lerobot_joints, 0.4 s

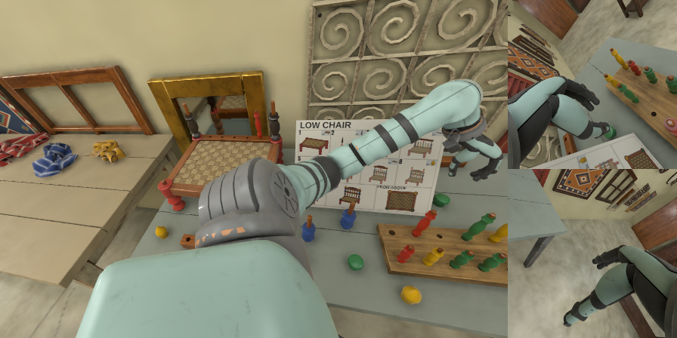R joints 65 -13 31 113 47 -164 51, 535 -212 333, -1 0 -100, 100 0 -1, 81, tips 13 -10 103, 18 89 104, 3 90 105. L joints 40 41 7 89 87 -109 19, 573 355 222, -1 0 -100, -90 43 1, 31, tips 13 -18 105, 20 -61 106, 5 -61 105. Torso joints 232. Base. Head 81 43. Camera 78 84 641, 2 72 -69, 98 -15 -14
{"right_j1.pos": 65.1, "right_j2.pos": -12.9, "right_j3.pos": 30.8, "right_j4.pos": 113.0, "right_j5.pos": 46.9, "right_j6.pos": -164.2, "right_j7.pos": 50.8, "right_grip.pos": 100, "right_thumb_x.pos": 12.6, "right_thumb_y.pos": -10.3, "right_thumb_z.pos": 103.3, "right_index_x.pos": 17.8, "right_index_y.pos": 89.0, "right_index_z.pos": 104.3, "right_middle_x.pos": 3.4, "right_middle_y.pos": 89.6, "right_middle_z.pos": 105.3, "left_j1.pos": 40.1, "left_j2.pos": 41.1, "left_j3.pos": 7.0, "left_j4.pos": 89.4, "left_j5.pos": 86.8, "left_j6.pos": -108.9, "left_j7.pos": 19.2, "left_grip.pos": 38, "left_thumb_x.pos": 12.7, "left_thumb_y.pos": -17.7, "left_thumb_z.pos": 104.6, "left_index_x.pos": 19.8, "left_index_y.pos": -61.3, "left_index_z.pos": 105.6, "left_middle_x.pos": 5.1, "left_middle_y.pos": -60.7, "left_middle_z.pos": 105.3, "t1.pos": 232.3, "forward.pos": 0.0, "left.pos": 0.0, "turn_left.pos": 0.0, "pan.pos": 81.2, "tilt.pos": 43.0}

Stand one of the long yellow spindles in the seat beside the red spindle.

{"right_j1.pos": 65.1, "right_j2.pos": -13.0, "right_j3.pos": 30.9, "right_j4.pos": 113.1, "right_j5.pos": 46.9, "right_j6.pos": -164.3, "right_j7.pos": 50.8, "right_grip.pos": 100, "right_thumb_x.pos": 12.6, "right_thumb_y.pos": -10.3, "right_thumb_z.pos": 103.3, "right_index_x.pos": 17.8, "right_index_y.pos": 89.0, "right_index_z.pos": 104.3, "right_middle_x.pos": 3.4, "right_middle_y.pos": 89.6, "right_middle_z.pos": 105.3, "left_j1.pos": 54.3, "left_j2.pos": 32.1, "left_j3.pos": 0.3, "left_j4.pos": 66.8, "left_j5.pos": 81.2, "left_j6.pos": -100.5, "left_j7.pos": -1.5, "left_grip.pos": 38, "left_thumb_x.pos": 12.4, "left_thumb_y.pos": -17.0, "left_thumb_z.pos": 104.6, "left_index_x.pos": 19.8, "left_index_y.pos": -61.4, "left_index_z.pos": 105.6, "left_middle_x.pos": 5.0, "left_middle_y.pos": -60.6, "left_middle_z.pos": 105.4, "t1.pos": 232.3, "forward.pos": 0.0, "left.pos": 0.0, "turn_left.pos": 0.0, "pan.pos": 81.1, "tilt.pos": 43.0}
